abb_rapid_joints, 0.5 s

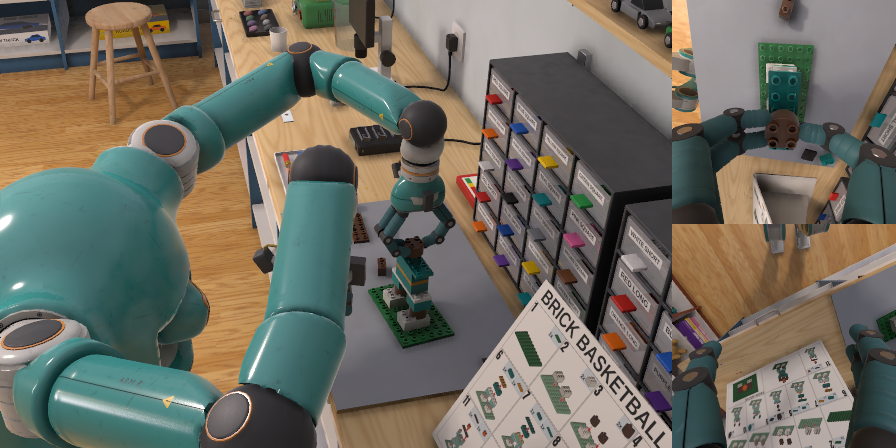R joints 124 63 -60 120 118 -101 6, 366 -102 278, 0 1 -100, 9 100 1, 126, tips 0 -75 146, 12 74 147, -12 74 147. L joints 99 82 -64 110 -80 92 76, 475 277 148, -1 -1 -100, 91 41 -1, 24, tips 0 21 128, 12 -20 130, -12 -20 130. Torso joints 403. Base. Camera 446 -827 955, -8 82 -57, 100 9 -1
T_ROB_R: MoveAbsJ [123.7,62.7,-59.9,120.0,117.7,-101.3,5.6], vmax, fine, tool0;
T_ROB_R: g_MoveTo 126.1;
T_ROB_R: Set_thumb [0.0,-74.9,145.6];
T_ROB_R: Set_index [11.5,73.6,146.7];
T_ROB_R: Set_middle [-11.5,73.6,146.7];
T_ROB_L: MoveAbsJ [99.0,82.5,-64.4,110.2,-80.5,91.6,76.2], vmax, fine, tool0;
T_ROB_L: g_MoveTo 23.9;
T_ROB_L: Set_thumb [0.0,21.0,128.3];
T_ROB_L: Set_index [11.5,-19.6,130.3];
T_ROB_L: Set_middle [-11.5,-20.4,130.5];
Set_torso [403.2];
Set_base [0.0,0.0,0.0];

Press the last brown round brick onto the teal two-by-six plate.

T_ROB_R: MoveAbsJ [123.6,62.7,-59.9,120.0,117.6,-101.2,5.6], vmax, fine, tool0;
T_ROB_L: MoveAbsJ [99.3,82.6,-66.6,110.1,-80.1,89.9,75.6], vmax, fine, tool0;
T_ROB_L: g_MoveTo 9.4;
T_ROB_L: Set_thumb [0.0,11.6,123.5];
T_ROB_L: Set_index [11.5,-10.7,126.1];
T_ROB_L: Set_middle [-11.5,-9.9,125.7];
